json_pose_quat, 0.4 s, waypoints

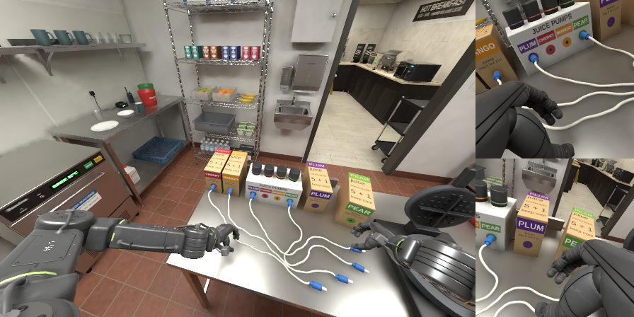R 450 -263 203, 13 37 -92, 94 -34 0, 32, tips 13 17 104, 19 62 106, 5 62 105, -8 34 55, -17 33 50. L 405 106 75, -2 -39 -92, -100 5 0, 32, tips 13 -17 104, 20 -62 105, 5 -62 105, -8 -34 55, -18 -33 50. Base. Camera 137 21 682, 77 20 -60, 25 -97 0
{"right": {"position": [0.450, -0.263, 0.203], "rotation": [0.114, -0.801, -0.564, -0.163], "gripper": 0.032, "thumb": [0.013, 0.017, 0.104], "index": [0.019, 0.062, 0.106], "middle": [0.005, 0.062, 0.105], "ring": [-0.008, 0.034, 0.055], "little": [-0.017, 0.033, 0.050]}, "left": {"position": [0.405, 0.106, 0.075], "rotation": [0.143, 0.674, -0.712, 0.136], "gripper": 0.032, "thumb": [0.013, -0.017, 0.104], "index": [0.020, -0.062, 0.105], "middle": [0.005, -0.062, 0.105], "ring": [-0.008, -0.034, 0.055], "little": [-0.018, -0.033, 0.050]}, "base": [0.000, 0.000, 0.000]}

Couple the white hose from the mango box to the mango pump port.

{"right": {"thumb": [0.012, 0.016, 0.104]}, "left": {"position": [0.405, 0.105, 0.075], "rotation": [0.143, 0.674, -0.712, 0.137], "middle": [0.005, -0.061, 0.105], "ring": [-0.008, -0.033, 0.055], "little": [-0.017, -0.033, 0.050]}, "base": [0.000, -0.117, 0.002]}
